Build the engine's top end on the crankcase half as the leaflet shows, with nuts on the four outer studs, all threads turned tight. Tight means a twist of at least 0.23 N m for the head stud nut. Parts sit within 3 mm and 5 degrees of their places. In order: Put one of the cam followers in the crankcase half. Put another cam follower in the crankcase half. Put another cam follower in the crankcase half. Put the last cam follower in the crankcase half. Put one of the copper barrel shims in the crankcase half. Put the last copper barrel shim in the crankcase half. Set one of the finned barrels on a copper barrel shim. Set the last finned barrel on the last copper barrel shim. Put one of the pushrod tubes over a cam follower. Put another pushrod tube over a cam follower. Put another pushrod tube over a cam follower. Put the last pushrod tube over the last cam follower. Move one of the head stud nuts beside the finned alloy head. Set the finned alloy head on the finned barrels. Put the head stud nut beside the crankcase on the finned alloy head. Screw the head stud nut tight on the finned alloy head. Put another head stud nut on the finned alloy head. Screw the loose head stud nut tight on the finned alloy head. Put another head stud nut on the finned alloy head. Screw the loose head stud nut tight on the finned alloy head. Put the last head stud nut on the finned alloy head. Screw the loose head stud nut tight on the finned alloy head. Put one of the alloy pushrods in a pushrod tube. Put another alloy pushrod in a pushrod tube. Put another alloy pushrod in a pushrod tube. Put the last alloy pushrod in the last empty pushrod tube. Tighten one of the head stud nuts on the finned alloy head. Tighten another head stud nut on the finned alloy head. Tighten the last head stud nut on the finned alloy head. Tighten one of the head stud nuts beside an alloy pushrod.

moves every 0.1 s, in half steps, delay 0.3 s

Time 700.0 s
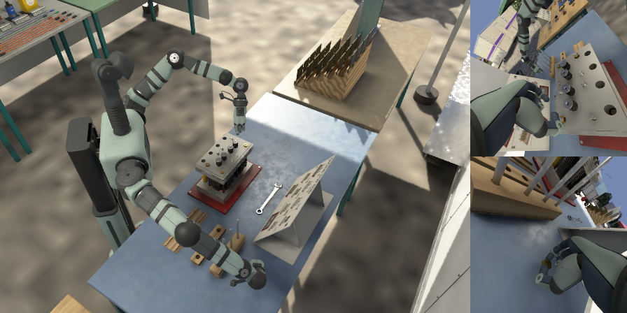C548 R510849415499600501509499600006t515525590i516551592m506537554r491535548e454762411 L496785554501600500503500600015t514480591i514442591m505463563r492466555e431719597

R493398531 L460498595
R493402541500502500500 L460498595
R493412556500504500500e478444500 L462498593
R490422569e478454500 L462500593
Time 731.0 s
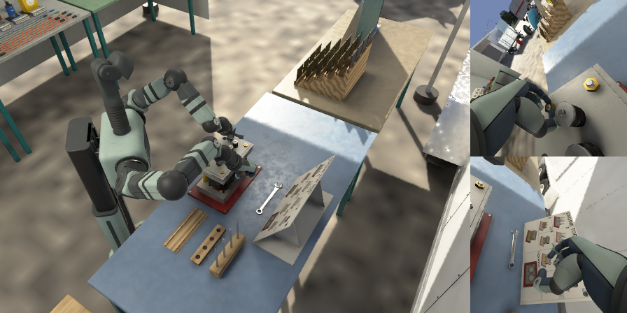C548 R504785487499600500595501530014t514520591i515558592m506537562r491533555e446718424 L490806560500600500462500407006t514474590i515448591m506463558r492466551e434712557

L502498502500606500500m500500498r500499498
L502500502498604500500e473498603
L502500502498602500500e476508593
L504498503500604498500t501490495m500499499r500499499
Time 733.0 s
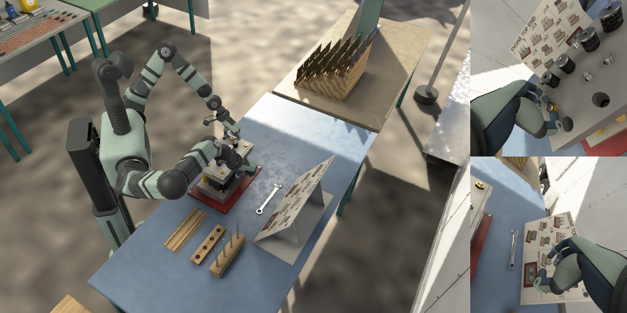C548 R504785487499600500595501530014t514520591i515558592m506537562r491533555e446718424 L490806560499600499404500528012t514479590i515446591m506464554r492465548e423707589

L498500502502394500500i500499500m500500504r500501504
L496500501502390500500m500500504r500501504
L496500501502388500500t500499500r500500503
L496500499502398500500i500501500m500500504r500500503e546558453
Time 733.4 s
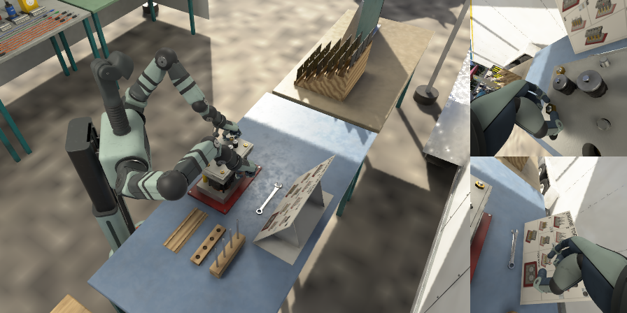C548 R504785487499600500595501530014t514520591i515558592m506537562r491533555e446718424 L490806560499600499413499451011t514478590i515445591m506464557r492466550e428706565

L494500499500438500500t499500500i500504500
L494502501500478500500
L493500503500496500500t500501500i501504500
Lt500499500i500500501
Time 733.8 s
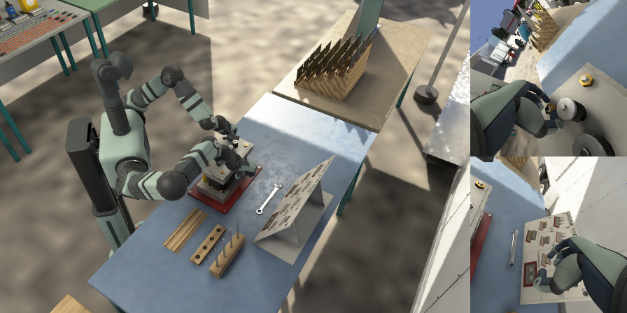C548 R504785486499600500595501530014t514520591i515558592m506537562r491533555e446718424 L490806560500600500471500404011t515477590i515445591m506464561r492467555e436715554

Lt501496499i501502499m500500499r500500499
Lt501493498i501505497m500500497r500500498
Lt501491496i501509495r500500497
Li501508496m500500497
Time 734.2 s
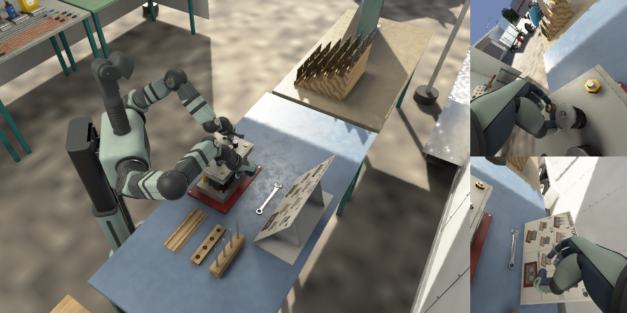C548 R504785487499600500595501530014t514520591i515558592m506537562r491533555e446718424 L489806560500600500476500403009t514477590i515447592m506464563r492466555e436716554

Lt501492497i502509496m500500497r500500498
L498498502500508500500r500500498
L500498502500546500500m500500497r500500498
L502498502500588500500i501509496r500500498
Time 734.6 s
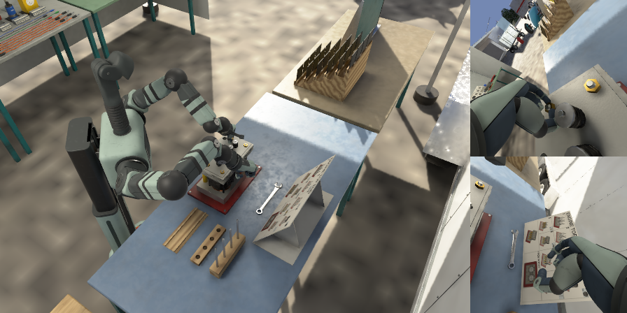C548 R504785487499600500595501530014t514520591i515558592m506537562r491533555e446718424 L490807560500600500475500403006t515474589i515448591m506464559r492466552e436716554

L502498502500606500500e469460576
L502498502498608500500t502491496m500500497r500500498
L502498502498606500500
L502498500500604498500
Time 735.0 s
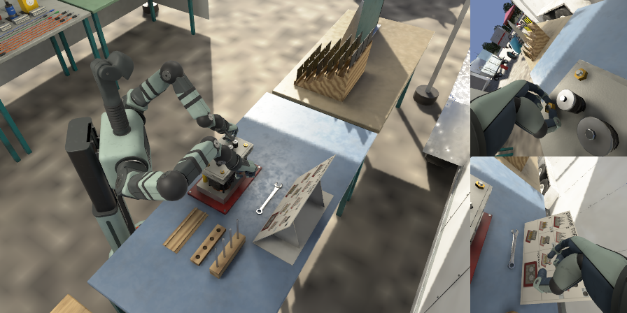C548 R504785487499600500595501530014t514520591i515558592m506537562r491533555e446718424 L490806560499600500428499431006t514474590i516449591m506464556r492466550e431709564

L502498500500604498500m500499499r500499499e474504593
L504498501500604500500
L504498501500606500500
L504498501498606500500t500492497i501506497r500499499
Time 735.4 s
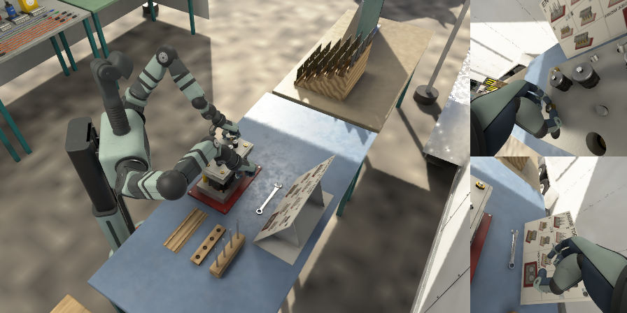C548 R504785487499600500595501530014t514520591i515558592m506537562r491533555e446718424 L490806560500600500400500505006t515475590i516449591m506463553r492466548e424706586

L504498501498572498500t500496499i500503499
L504498501500528498500t499500500i500499500r500501500
Lt499501500r500501501
L500500500500500502500i500498500
